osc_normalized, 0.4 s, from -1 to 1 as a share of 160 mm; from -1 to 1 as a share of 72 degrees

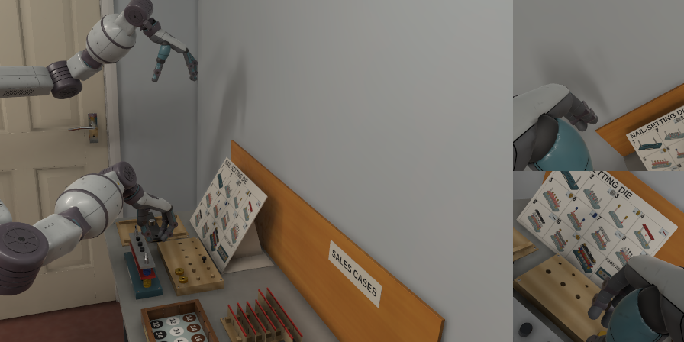R 624 -213 149, 2 0 -100, 100 9 2, 21, tips 21 38 153, 34 79 154, 9 79 155. L 799 131 588, 0 0 -100, -100 0 0, 119, tips 22 14 152, 30 -130 154, 6 -130 154. Base. Camera 236 -1608 888, 44 83 -34, 89 -45 5

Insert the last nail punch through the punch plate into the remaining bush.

[0.544, -0.052, -0.136, 0.000, 0.000, 0.000, 0.65, 0.000, 0.000, 0.000, 0.000, 0.000, 0.000, 0.000, 0.000, 0.000, 0.000, 0.000, 0.000, 0.000, 0.000, 0.000, -1.00, 0.000, 0.000, 0.000, 0.000, 0.000, 0.000, 0.000, 0.000, 0.000, 0.000, 0.000, 0.000]
